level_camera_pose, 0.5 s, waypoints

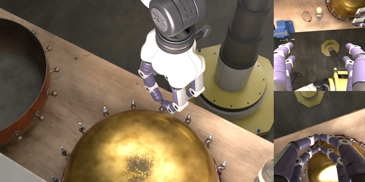R 59 981 545, 0 100 0, 66 0 -75, 0, tips 30 -12 235, 29 12 235, -29 16 235, -29 -16 235. L 416 701 489, 0 100 0, -81 0 58, 202, tips 29 117 235, 29 -117 235, -29 -117 235, -29 117 235. Camera 1101, -3 87 49, 100 3 0
R515745386500600500566500425000t500500500i500500500m500500500r500500500 L604675372500600500419500558202t500500500i500500500m500500500r500500500

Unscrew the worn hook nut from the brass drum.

R512745388500600500593500463000t500501499i500497498m500493498r500507497
